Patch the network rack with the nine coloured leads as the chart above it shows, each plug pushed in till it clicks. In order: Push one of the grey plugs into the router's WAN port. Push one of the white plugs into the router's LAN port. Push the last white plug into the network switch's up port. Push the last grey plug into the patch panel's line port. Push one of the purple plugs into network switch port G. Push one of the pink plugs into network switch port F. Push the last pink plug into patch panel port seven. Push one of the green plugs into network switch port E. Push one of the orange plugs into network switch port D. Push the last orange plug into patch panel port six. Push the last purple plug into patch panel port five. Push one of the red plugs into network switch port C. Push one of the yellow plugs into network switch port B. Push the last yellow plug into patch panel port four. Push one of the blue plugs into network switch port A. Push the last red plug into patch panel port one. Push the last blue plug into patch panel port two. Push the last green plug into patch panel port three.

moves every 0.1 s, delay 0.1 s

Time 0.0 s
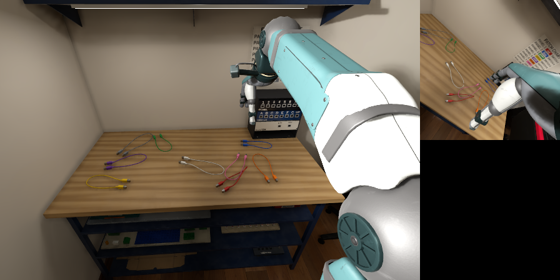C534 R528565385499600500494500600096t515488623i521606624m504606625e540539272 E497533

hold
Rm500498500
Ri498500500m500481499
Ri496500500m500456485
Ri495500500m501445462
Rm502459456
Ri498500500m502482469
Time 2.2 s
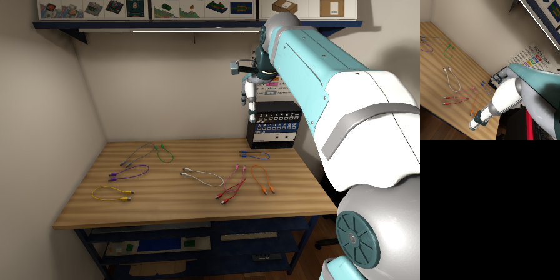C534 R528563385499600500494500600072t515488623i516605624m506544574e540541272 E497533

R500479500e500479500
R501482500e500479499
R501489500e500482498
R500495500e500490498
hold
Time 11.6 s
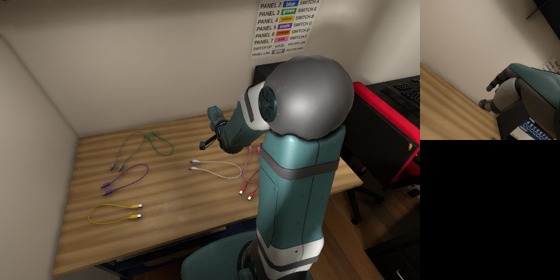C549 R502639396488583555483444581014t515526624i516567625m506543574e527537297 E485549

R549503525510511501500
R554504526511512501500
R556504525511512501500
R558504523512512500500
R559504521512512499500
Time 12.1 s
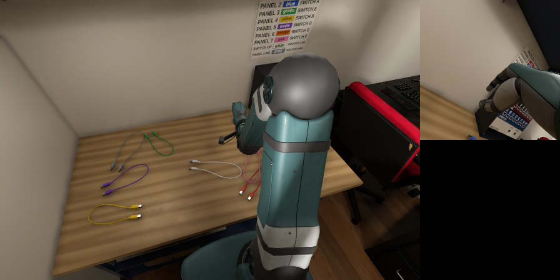C549 R528640409499571571500429571014t515526624i516567625m506543574e532543311 E485549

R560504519511512499500
R560504517511512498500
R560504515511511498500
R561504513511511498500
R562504511511511497500
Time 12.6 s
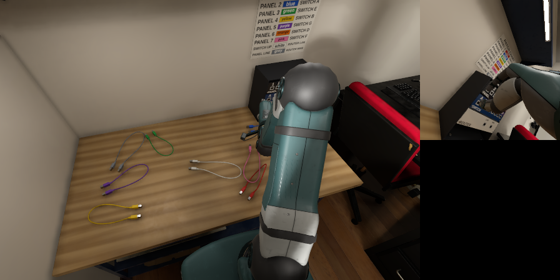C549 R560642420516555582511416554014t515526624i516567625m506543574e544554325 E485549

R562504509510511497500
R562504507510511497500
R561504506510510496500
R557503505508509496500
R551503503507508496500
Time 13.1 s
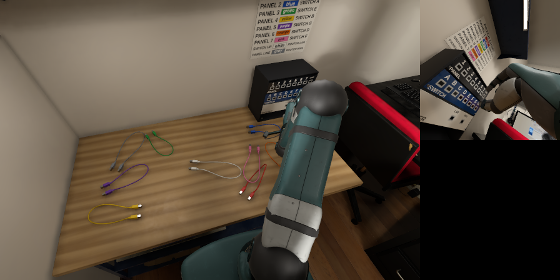C549 R593644425535538586514407535014t515526624i516567625m506543574e559568334 E485549

R540502501506506497500
R528502501504504498500
R516501500502502499500
hold
hold
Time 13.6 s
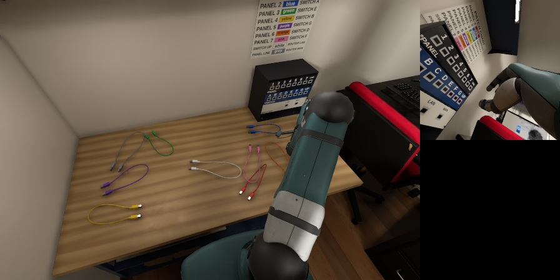C549 R609644426543529585513404526014t515526624i516567625m506543574e567577336 E485549

hold
R500500500500500500500
hold
R500500499497500503500
R500500498492499508500
R500499496486499514500
R501500494479500521500
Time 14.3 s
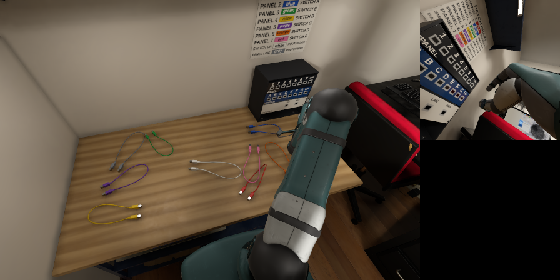C549 R609645425540540583521408534014t515526624i516567625m506543574e567573334 E485549

R501501493475501525500
R501501492474502526500
R501502492474503526500
R501503493474505526500
R501503494474506524500
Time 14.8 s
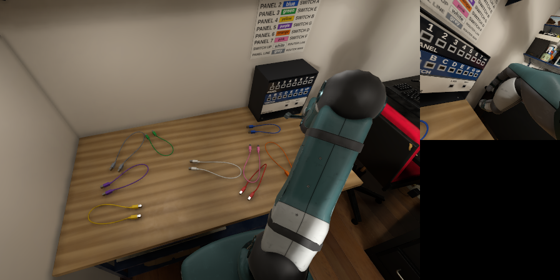C549 R608647421512584553557451566014t515526624i515567625m506543574e560555320 E485549

R502503494476506521500
R502503494480506518500
R501503496485505513500
R501502497490503508500
hold
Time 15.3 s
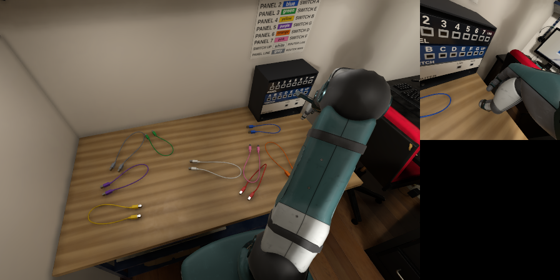C549 R607649417485597520573497568014t515526624i515567625m506543574e560553318 E485549

hold
R500500500
hold
R493501499500498500500t500503500i500499500
R481502498499496499500t501507499i501495499m500500498
R465503496499492498500t500502500i500499500m499500500
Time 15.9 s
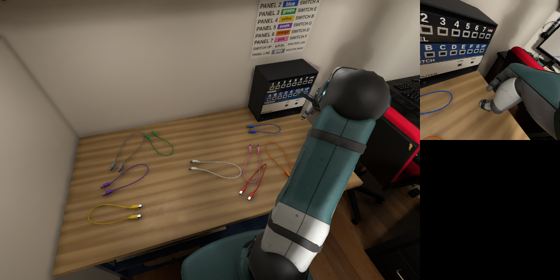C549 R606650416483597518573500569014t515526624i516567625m506543574e560554319 E485549

R450505494499488497500t500498500i499502500m500500501
R442506493499486497500i499503501m500500501
R439507493498485497500
R439507493498485497500
R438506493499484497500
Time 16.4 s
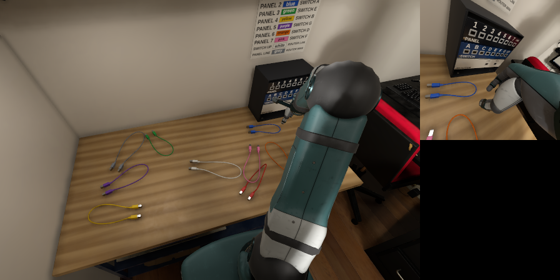C549 R581653413486598512556498583013t515527624i515567625m506543574e551548315 E485549

R437506493499484497500
R437506493499483497500
R436507493499483497500
R436507493499483497500
R436507493499482497500
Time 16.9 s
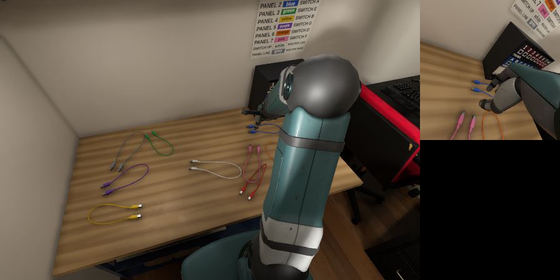C549 R548656408490599506528497596013t515527624i515567626m506543574e540545313 E485549

R436506493500482496500
R436507492500482497500
R436507492500482497500
R435507492500482497500
R435507492500482497500
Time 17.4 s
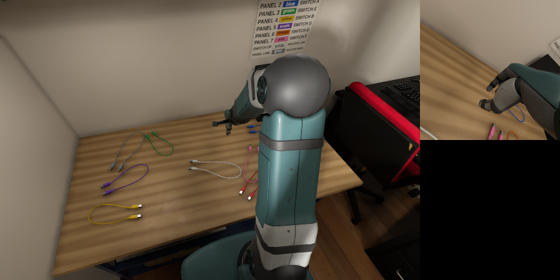C549 R516660404496600504494496600013t515527624i515567626m506543574e529545313 E485549

R436507492501482497500
R436507492501482497500
R436508491501483497500
R436508491501483497500
R436508491501483497500
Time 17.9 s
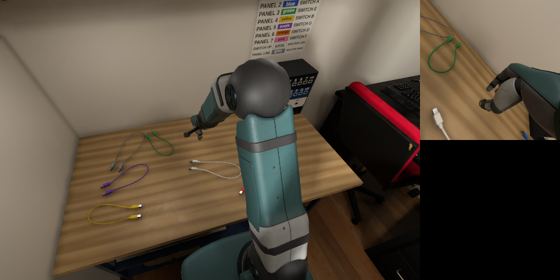C549 R483664399502600505461496592013t515527624i515567626m506543574e517548315 E485549

R436508490502483497500
R437508490502484498500
R437508490502485498500
R437509490502485497500
R437509490502485497500
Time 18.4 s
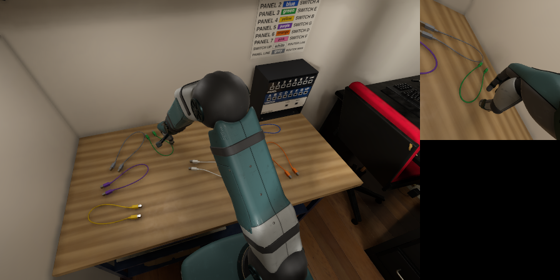C549 R450668395507599509435497576013t515527624i515567626m506543574e502555318 E485549

R437509490503485498500
R437510490503486498500
R438511490503487498500
R439511490503487498500
R442511491503488498500
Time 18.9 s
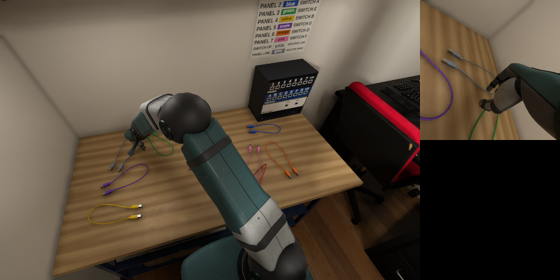C549 R417674390509598516416499555013t515527624i515567626m506543574e486567319 E485549

R447511492503489498500
R455510493502491499500
R466508494502494500500
R479505496501496500500
R491502498
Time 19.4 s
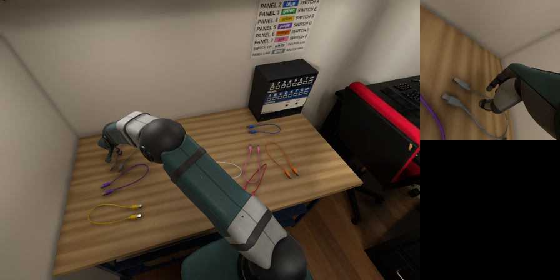C549 R391679387509597521408500538013t515527624i515567626m506543574e474583319 E485549

hold
hold
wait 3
R501499501
hold
hold
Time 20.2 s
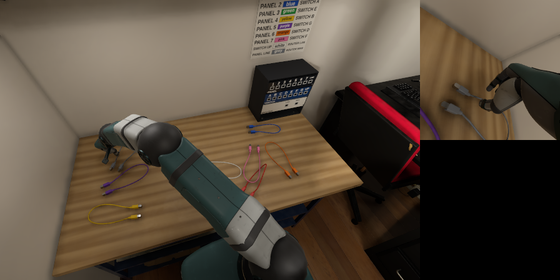C549 R389680386509597522407500537013t515527624i515567626m506543574e473585319 E485549

hold
R500502494500499500500
R500505488500498500500
R500507483500498500500
R500509481500498500500
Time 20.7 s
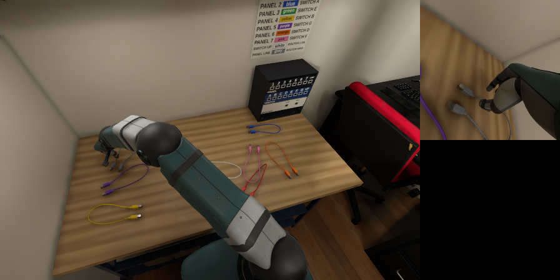C549 R389681383509597522406500535013t515527624i515567626m506543574e472584318 E485549

R499511484500498500500
R499513488500498500500
R500512493
R500508497
R500505499
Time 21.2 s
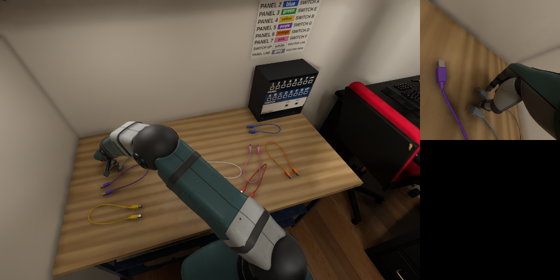C549 R389687376508597522405500533013t515527624i515567626m506543574e471583316 E485549

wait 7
Rt500504500i500495500
hold
Rt500504500i500494500
Rt500504500i501493499
Ri501493499
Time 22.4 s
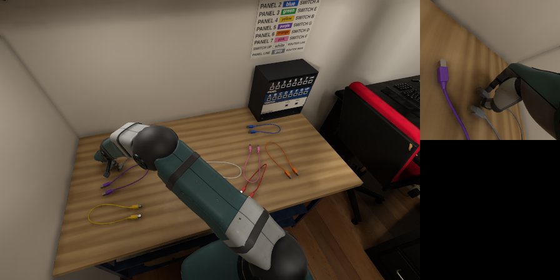C549 R389688376508597522405500533008t515530624i515563626m506543574e471584316 E485549

Rt500503500i501494500
Rt500503500
Rt499500500i500499500
Rt500503499i500497498m500500498
Rm500500497
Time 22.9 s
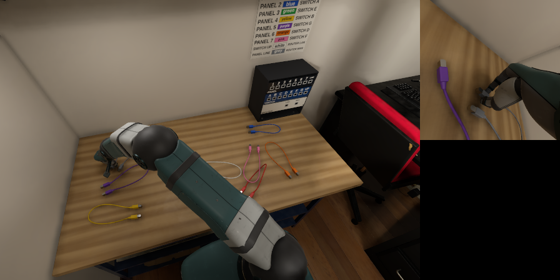C549 R389688376508597522405500533003t515533624i516558626m506543574e471584316 E485549

R500501501498503501500t501505499i501495499m500500497
R499501502494508502500m500500497
R498501504491513504500m500500497
R498501505488518506500
R498501506487521508500
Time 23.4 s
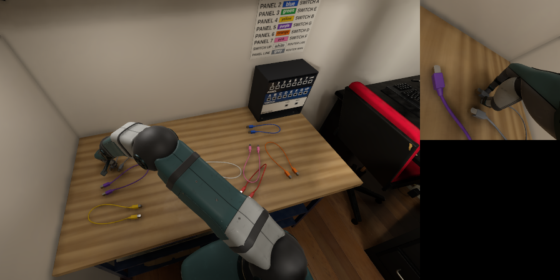C549 R388688377507599514410500543002t515533624i516556625m506544570e470585317 E485549

R499502506487522509500
R500502504488522510500
R500502504489522512500
R500502504490521513500
R501502503490521514500
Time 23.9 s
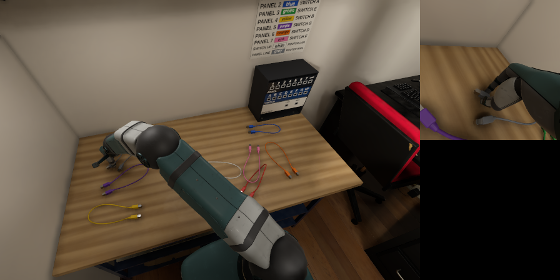C549 R387688378489599491434500575002t515533624i516556626m506544569e471586319 E485549

R501503503491520515500
R501503502492520517500
R501504502493519518500
R501504502493518519500
R501505501494516521500
